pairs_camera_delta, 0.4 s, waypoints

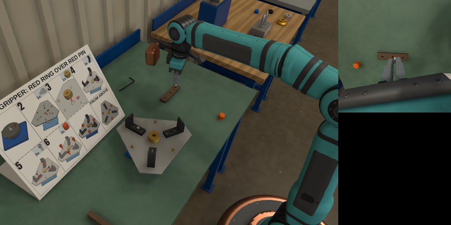R 29 -130 1153, -8 68 72, -27 68 -68, 9. Base. Camera 832, 8 -69 -72

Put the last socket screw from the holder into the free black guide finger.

position x=-3 y=+17 z=-101 rotation rx=+3.9 ry=-36.3 rz=-38.1 grip=-9 | base forward=+0 left=+0 turn_left=+0.0
